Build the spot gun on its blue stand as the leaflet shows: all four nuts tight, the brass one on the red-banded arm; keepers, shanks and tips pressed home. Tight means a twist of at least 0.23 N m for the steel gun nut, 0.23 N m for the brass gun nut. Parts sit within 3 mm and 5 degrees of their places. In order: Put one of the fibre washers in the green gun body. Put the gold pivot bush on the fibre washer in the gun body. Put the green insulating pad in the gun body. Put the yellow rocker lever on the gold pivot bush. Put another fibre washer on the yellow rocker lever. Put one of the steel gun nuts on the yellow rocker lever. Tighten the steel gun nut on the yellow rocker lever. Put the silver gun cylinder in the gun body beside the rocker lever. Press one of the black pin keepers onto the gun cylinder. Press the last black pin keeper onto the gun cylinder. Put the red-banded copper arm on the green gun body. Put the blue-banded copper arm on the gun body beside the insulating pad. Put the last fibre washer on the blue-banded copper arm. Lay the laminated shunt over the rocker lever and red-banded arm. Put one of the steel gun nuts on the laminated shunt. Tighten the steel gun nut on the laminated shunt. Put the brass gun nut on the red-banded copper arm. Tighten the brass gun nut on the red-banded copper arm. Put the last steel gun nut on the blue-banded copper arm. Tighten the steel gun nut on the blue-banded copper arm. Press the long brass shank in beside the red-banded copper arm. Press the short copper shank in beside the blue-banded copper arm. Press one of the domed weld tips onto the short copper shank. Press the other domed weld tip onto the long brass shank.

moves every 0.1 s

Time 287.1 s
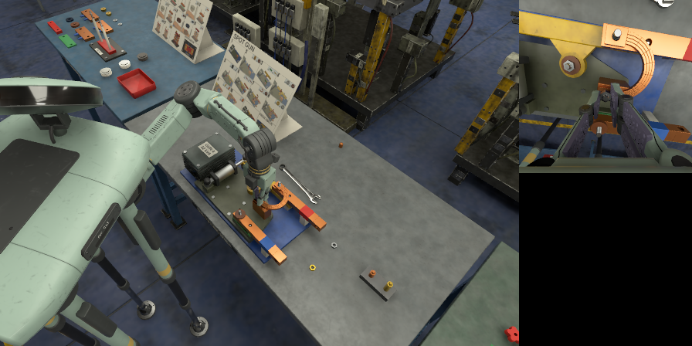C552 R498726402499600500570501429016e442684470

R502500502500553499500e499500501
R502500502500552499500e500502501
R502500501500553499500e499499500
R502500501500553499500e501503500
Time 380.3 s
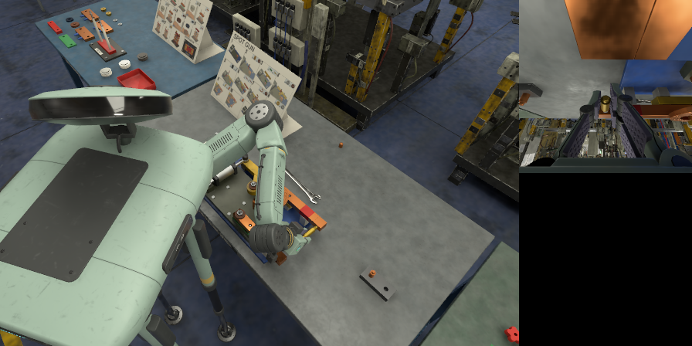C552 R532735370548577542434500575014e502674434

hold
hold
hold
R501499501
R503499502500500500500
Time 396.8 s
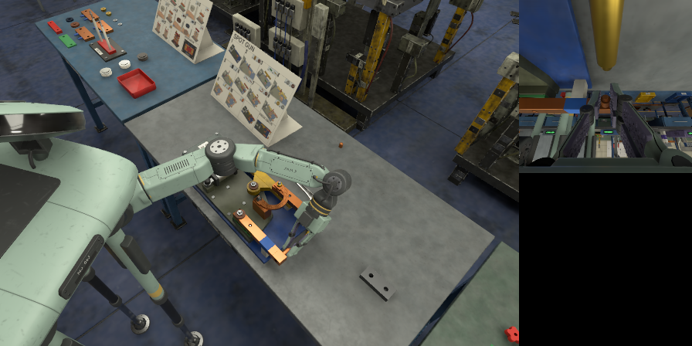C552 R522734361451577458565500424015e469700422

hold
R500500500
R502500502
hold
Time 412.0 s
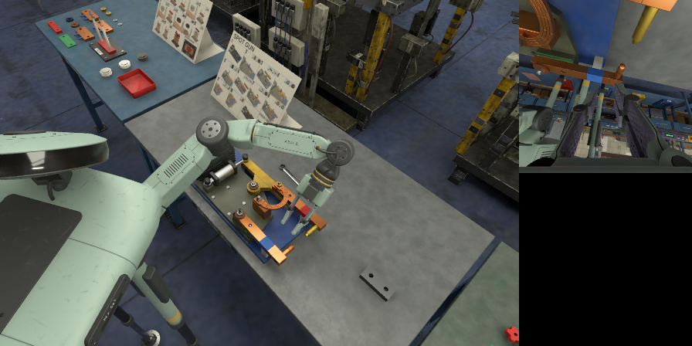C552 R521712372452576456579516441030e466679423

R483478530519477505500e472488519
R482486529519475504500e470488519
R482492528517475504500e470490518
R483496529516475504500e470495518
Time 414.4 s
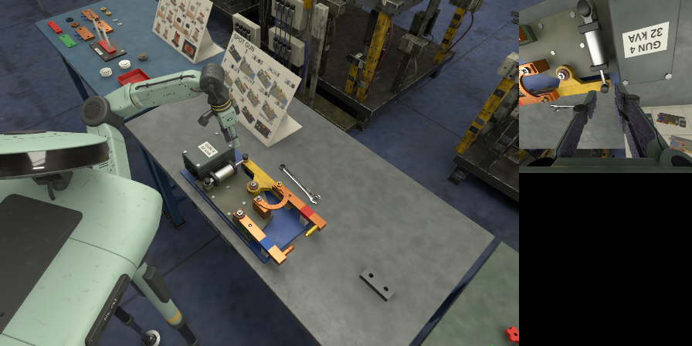C552 R476709449518598498453511588029e378676442

R482501532499470492500
R483501532498470492500
R483501532497470492500e475503489
R483501532496471491500e475502488
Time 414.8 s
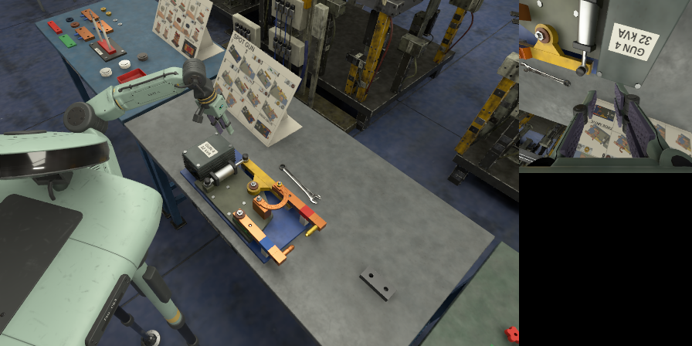C552 R467710465530595507418522553030e366678437

R484501531496472490500
R485501529496474491500
R491501517497484494500
R497500506
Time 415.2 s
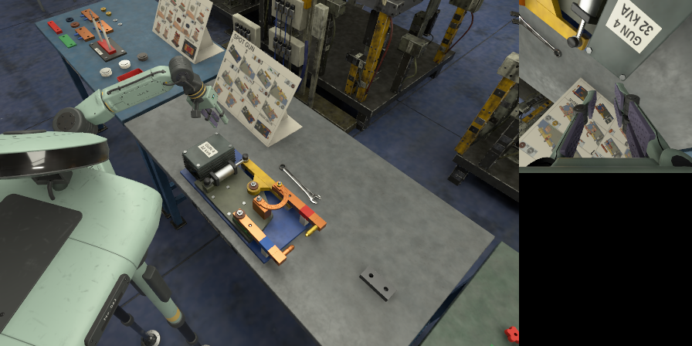C552 R462710474538592512409534525030e359680434

hold
hold
B501501500
B506503500
B516507500
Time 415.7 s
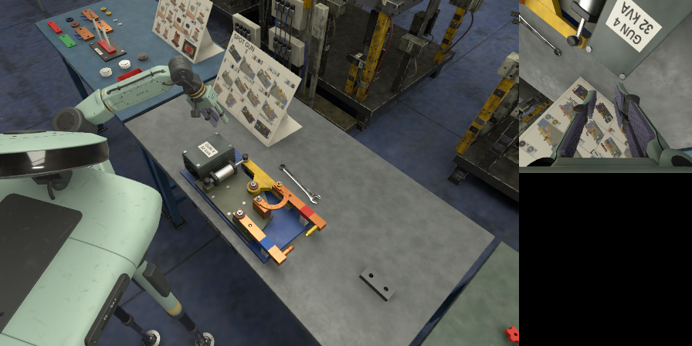C552 R462710475538592513409534525029e358680435

B528512500
B538517500
B547521500
B554524500
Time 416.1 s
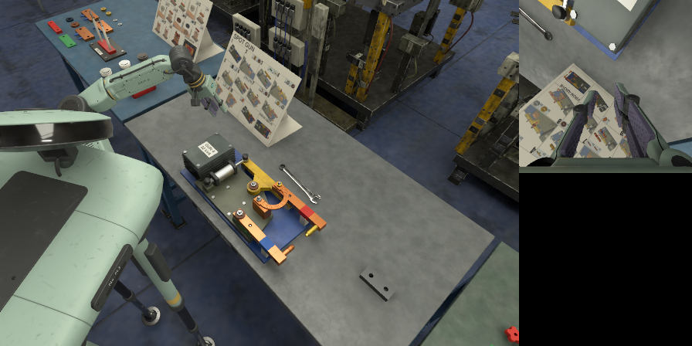C552 R459710492538592513409534525029e356680451

B557525500
B559526499
B558526499
B553524500
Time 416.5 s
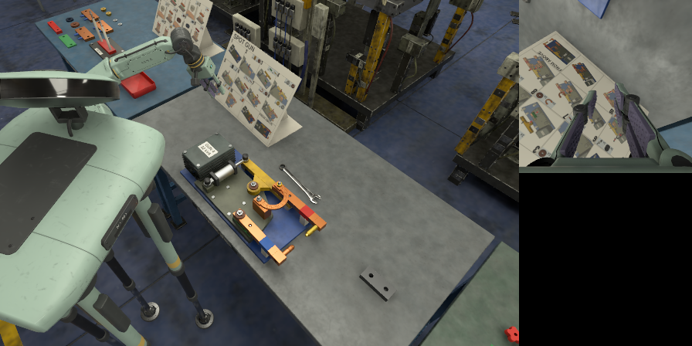C552 R456710516538592512410534526030e352680479

B548522500
B541518500
B532514500
B521509500
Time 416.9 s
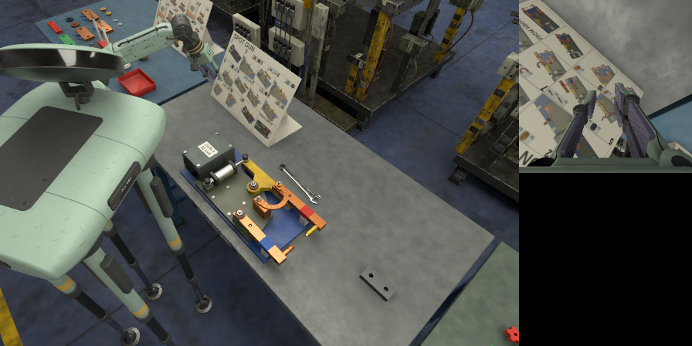C552 R453710538538592512410534525030e350680499

B510504500
hold
hold
hold
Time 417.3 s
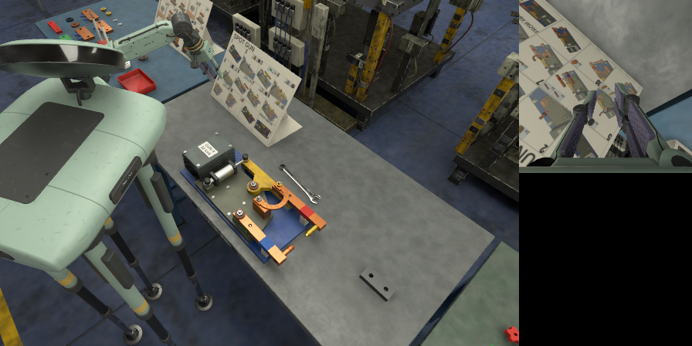C552 R453710541538592512410534526029e349680501

hold
R496500512498491497500
R492499524495481494500
R490500532493475492500
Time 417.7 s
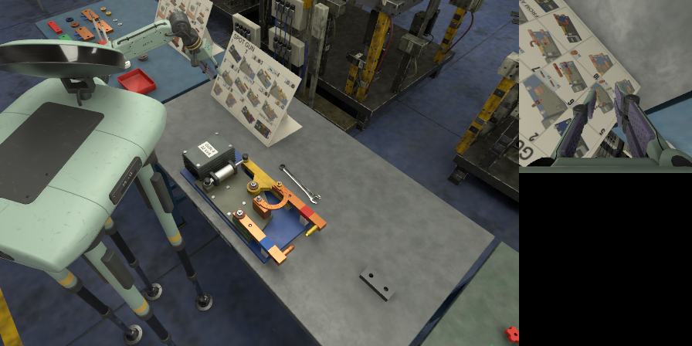C552 R451710547540590514409539512029e348681501

R490501534492474491500e496502498
R492500536492474490500e498501499
R494500536492475490500e501503502
R496501538491475490500e505504505
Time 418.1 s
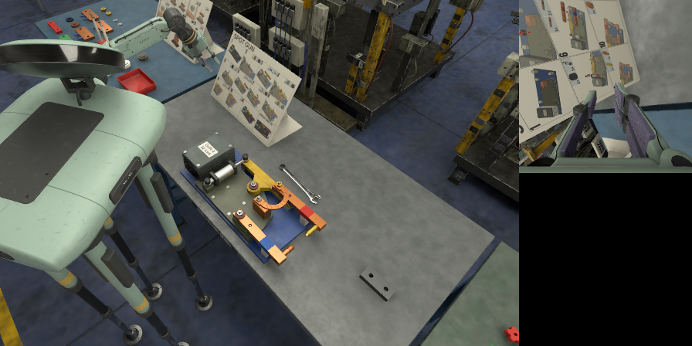C552 R448710560545587519416549476029e348682501

R499502539490475489500e508505507
R502502540489475488500e512506510
R506503540488476489500e517505512
R511506542487477488500e522507515
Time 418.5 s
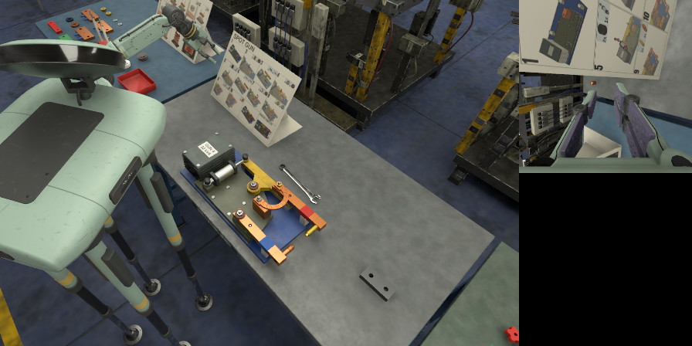C552 R447711577551583523440554440029e353685505

R517509542485477488500
R524514538483478488500
R530518532482479488500
R533524524480480488500
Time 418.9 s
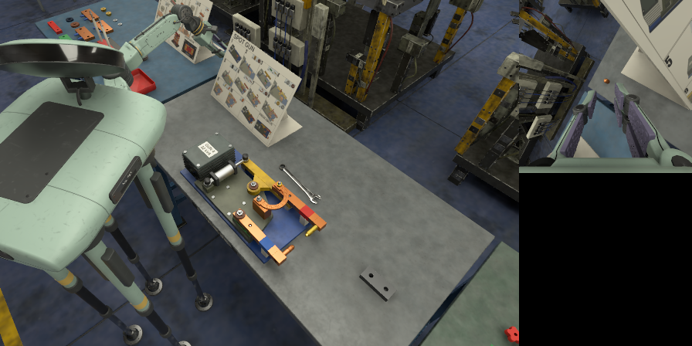C552 R457717596559578521479540411029e368691514

R534529516479482488500
R533531509479484489500
R529528502481487491500e522517506
R522524498485490493500e515514505
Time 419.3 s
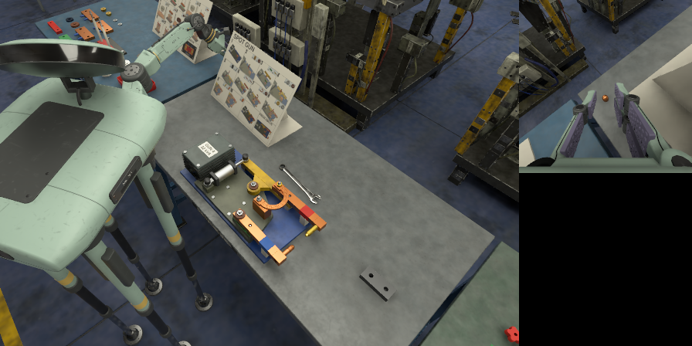C552 R469728601567574513503514401029e381699518

R515519497489493495500e509512503
R508510498494497497500
hold
hold
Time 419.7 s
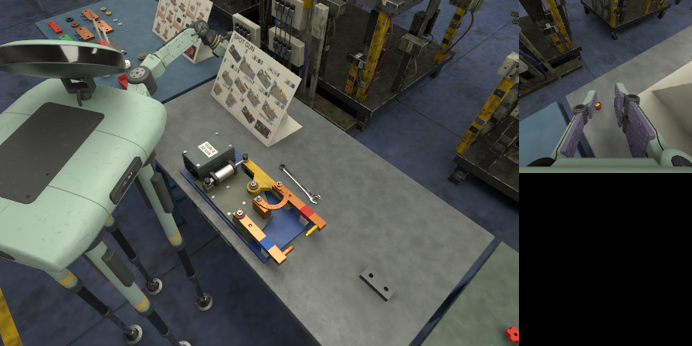C552 R475734600570571508512500401029e384703519

hold
R500501500
hold
hold
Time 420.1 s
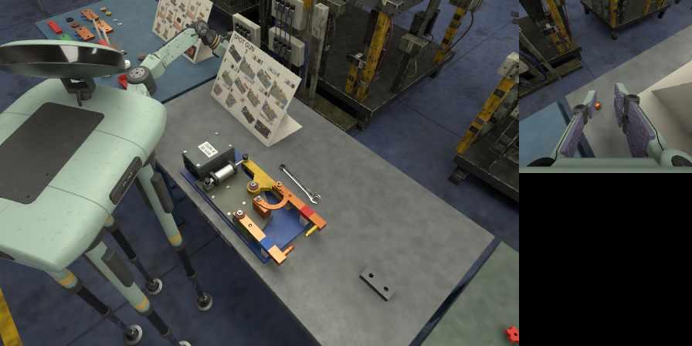C552 R475734600570571508512500401030e384703519

R501501499
hold
hold
hold
R499509503
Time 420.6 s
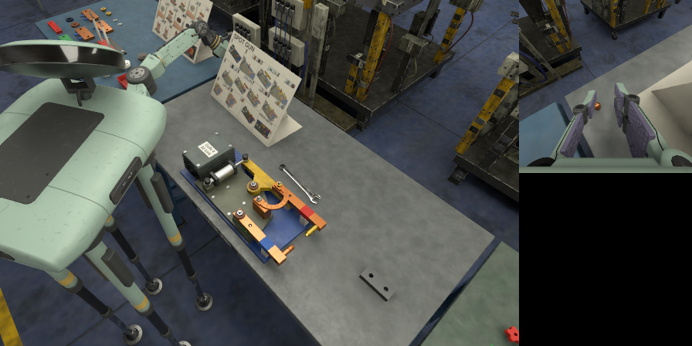C552 R475734600570571508512500401029e384703519

R499518507
R500521509
R500517508
R499515506
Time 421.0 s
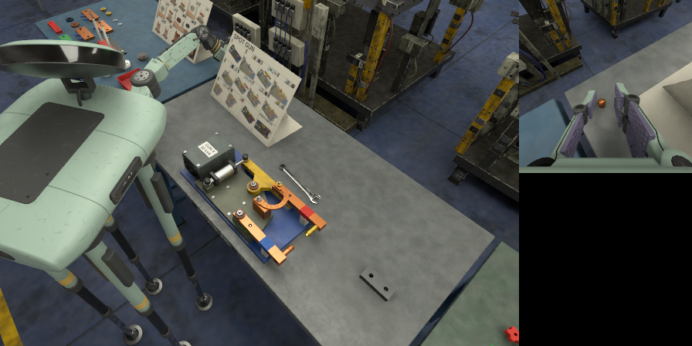C552 R475742603570571508512500401030e387707520

R499511504
R499506502
hold
R500500500
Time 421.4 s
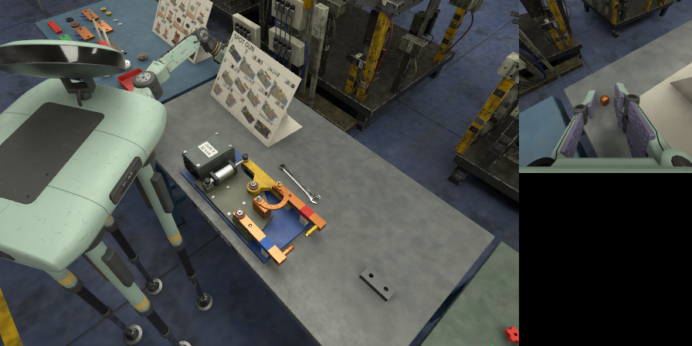C552 R475745604570571508512500401030e388709520

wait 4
R500499500
hold
hold
hold
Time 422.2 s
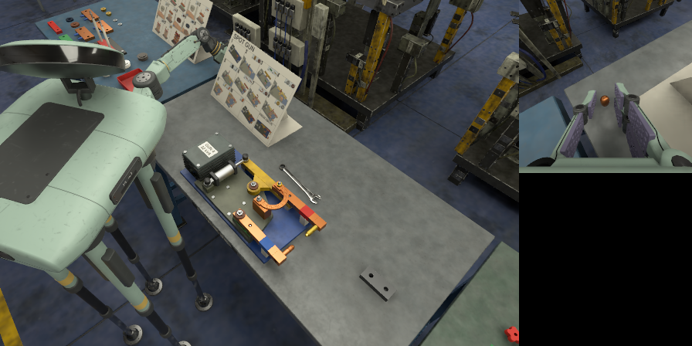C552 R475745604570571508512500401029e388709520

R500500500500500500477
hold
hold
hold
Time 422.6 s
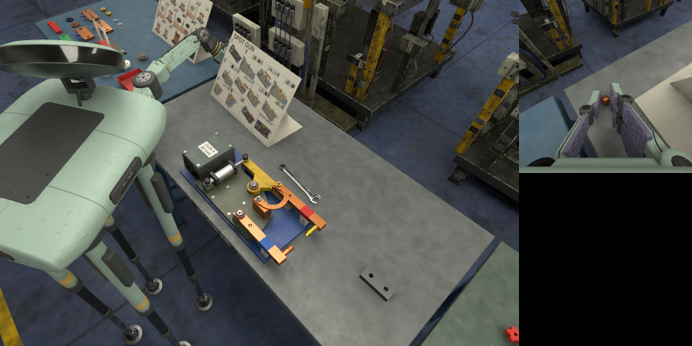C552 R475745604570571508512500401015e388709520

hold
hold
hold
hold
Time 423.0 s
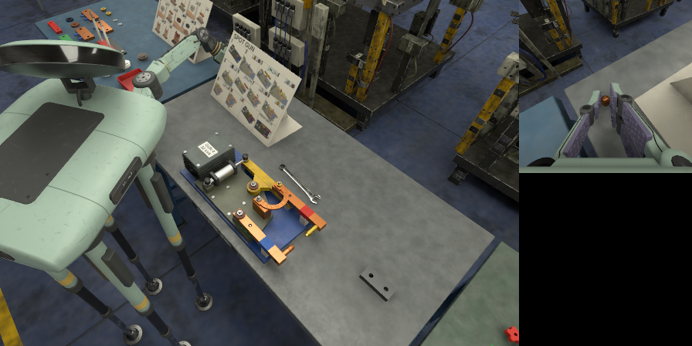C552 R475745604570571508512500401014e388709520

R498493499
R494481496502501501500
R484470490504503502500e477482497
R472467481507506503500e459479492
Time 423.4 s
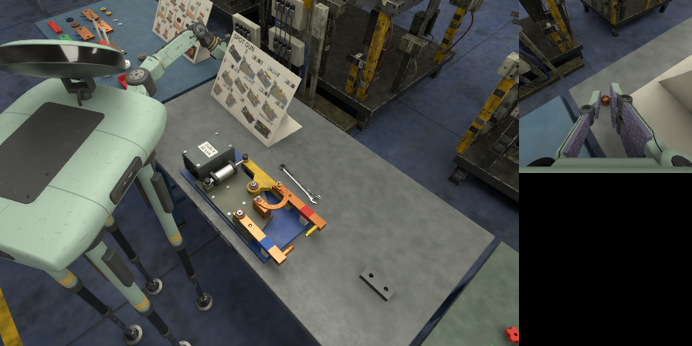C552 R472738602569571509510503401014e383705519

R461471473509509504500e448481487
R455476467511511505500
R454480462512513506500
R456484459512513506500
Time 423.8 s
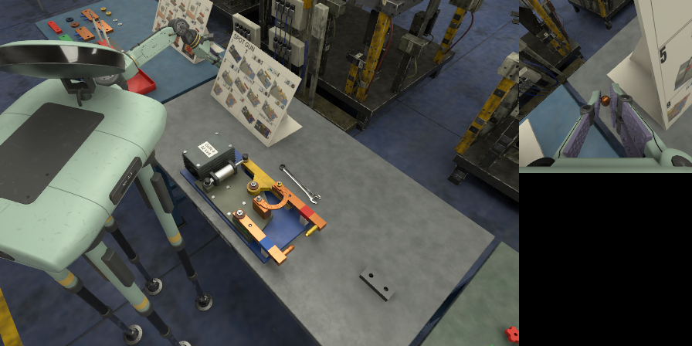C552 R454727588566575512495520402014e359698511

R459487456513514506500e450490471
R464487451514516507500
R474487446514517507500
R485488444513517507500e468492471
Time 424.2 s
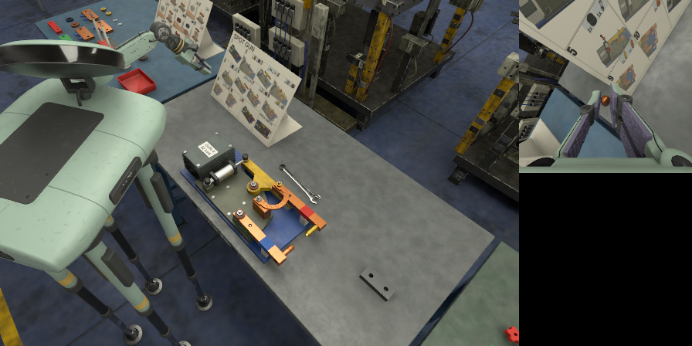C552 R439721567561578515472539412014e338695498

R497489442513516506500e476490475
R508489441513516506500e482491480
R516489442512516505500e489490486
R521490443511515504500e496487491
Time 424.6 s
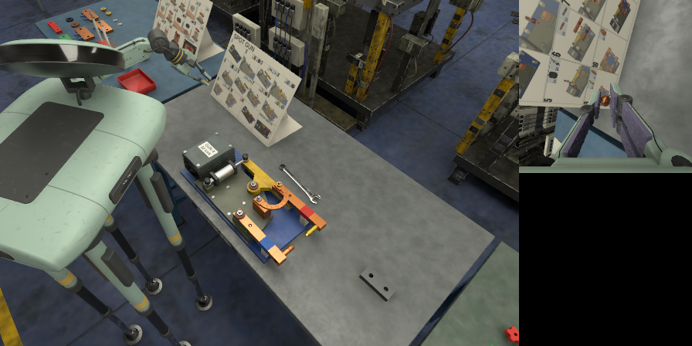C552 R441716542558580517450551430014e330690488

R524490444511514503500e499487494
R526490444511514503500e504485498
R527491445510513503500e508483502
R529492445510513503500e512480505
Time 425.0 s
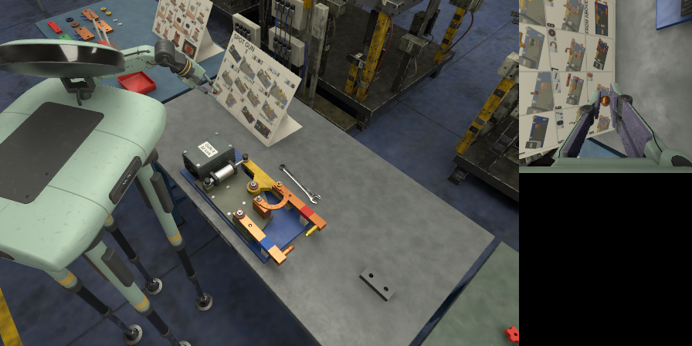C552 R453712516557580520434559453014e331683486

R529493447510513502500e516478506
R530494445510513502500e522482513
R529494445510512502500e530492524
R529495446510512502500e541498533
